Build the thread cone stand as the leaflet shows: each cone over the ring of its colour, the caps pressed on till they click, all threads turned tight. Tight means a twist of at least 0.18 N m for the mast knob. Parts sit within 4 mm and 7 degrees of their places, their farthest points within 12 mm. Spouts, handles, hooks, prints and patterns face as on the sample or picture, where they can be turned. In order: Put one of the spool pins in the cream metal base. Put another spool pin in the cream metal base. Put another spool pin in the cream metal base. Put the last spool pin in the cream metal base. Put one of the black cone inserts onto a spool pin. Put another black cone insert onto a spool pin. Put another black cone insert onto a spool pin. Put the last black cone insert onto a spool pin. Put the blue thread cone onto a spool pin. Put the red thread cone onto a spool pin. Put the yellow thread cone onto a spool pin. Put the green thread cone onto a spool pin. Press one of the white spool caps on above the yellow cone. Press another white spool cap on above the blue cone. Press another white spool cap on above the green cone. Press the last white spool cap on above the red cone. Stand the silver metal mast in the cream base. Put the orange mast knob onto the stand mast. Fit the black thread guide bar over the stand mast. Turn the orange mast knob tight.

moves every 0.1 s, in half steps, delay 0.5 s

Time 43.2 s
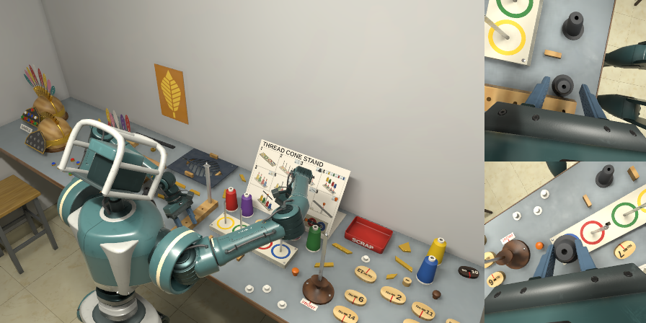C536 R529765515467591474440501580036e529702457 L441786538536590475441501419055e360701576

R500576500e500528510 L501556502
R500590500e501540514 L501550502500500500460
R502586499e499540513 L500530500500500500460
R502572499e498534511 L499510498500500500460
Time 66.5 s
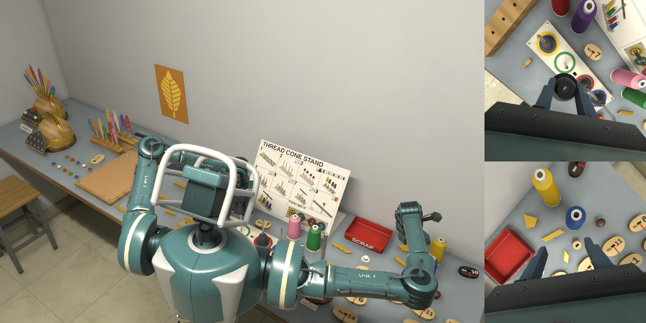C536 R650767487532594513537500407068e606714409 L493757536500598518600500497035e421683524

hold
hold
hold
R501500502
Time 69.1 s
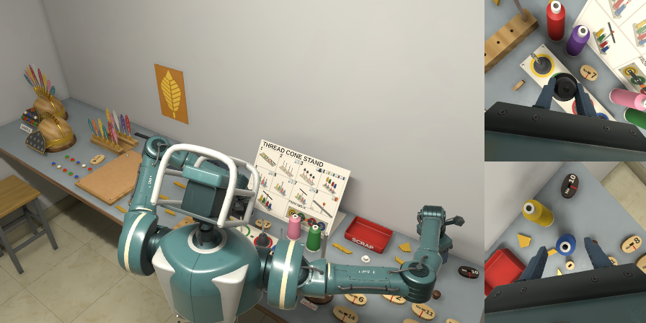C536 R661768486532594513537500407068e606713412 L493765544502589546600499497035e426682523

R500554500 L502590499
R501550497 L501586497
R502540499500500500460 L501570497
R500524500500500500460 L502550499e516528505
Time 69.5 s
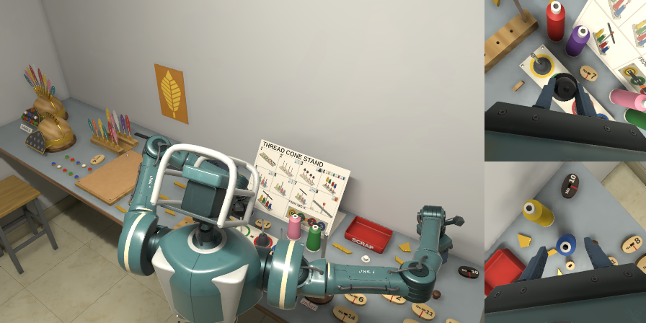C536 R661770486532594513537500407068e606713413 L493769544502589545600499497035e427685524

R500508500500500500460 L502532499e508514503
R500500500500500500460 L502514499
R500500500500500500460
R501500502500500500490 L502506499499500498500
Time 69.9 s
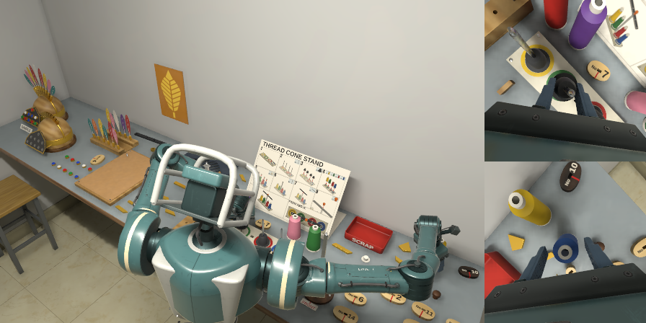C536 R661782486532594513537500407068e607714415 L493787544502589545600500497035e432696527

R500500500500500500490
R500500500500500500490
hold
hold
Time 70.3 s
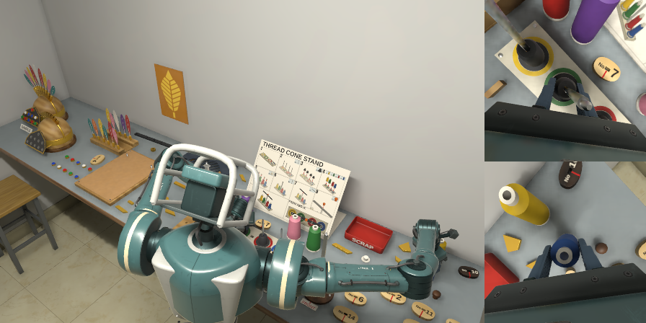C536 R661784486532594513537500407047e607714416 L493792544502589546600499497035e433698528

R501476502 L502502499499500498510
R496450502 L502500499499500498511
R475434503
R450428507 L499494498500500500509
R419430511 L498474487
R396436515 L497452477
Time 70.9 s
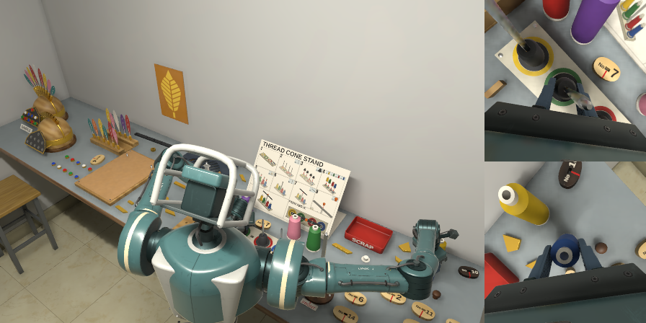C536 R661782486532594513537500407047e607714415 L493792544502589546600499497035e433698528

R384444517 L498436468
R378448520 L497426466500500500515e488446484
R375452523 L497426479
R375456528 L496430502498498501500
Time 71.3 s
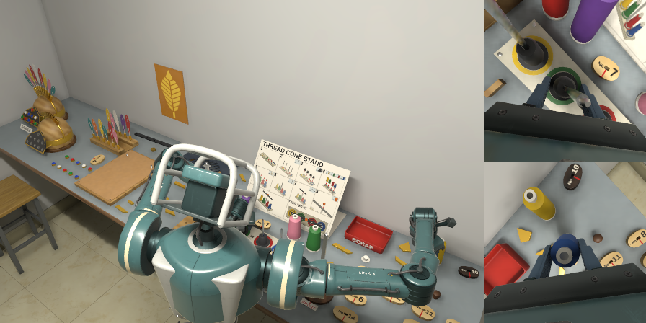C536 R651767488533594513537500407047e606714409 L493790543502589546600499497053e433697527

R375460530e501468539 L493434539496492500500
R375462530 L488434575494488501500
R375462530 L483444602494486501500
R373468531 L480460614493484499500
